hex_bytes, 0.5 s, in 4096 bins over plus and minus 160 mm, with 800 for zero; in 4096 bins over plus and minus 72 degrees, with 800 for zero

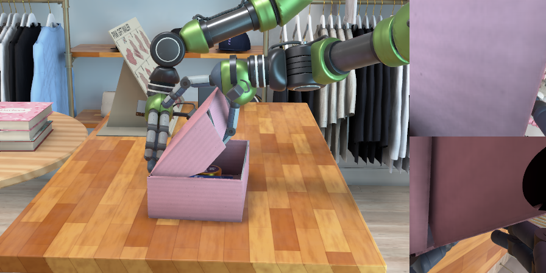R -101 371 1164, -5 67 -74, 18 -72 -67, 28, tips 0 -23 145, 12 23 147, -12 22 147. L -25 288 1128, -70 71 7, -71 -71 6, 98, tips 0 58 146, 12 -58 147, -12 -56 147. Base. Camera 422, 0 27 96, 100 0 0

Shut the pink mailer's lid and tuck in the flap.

8017FD7FD800800800C548008008008007F18038008008008315BA3F390580580336D8008008008008008008007ED7FE800800800
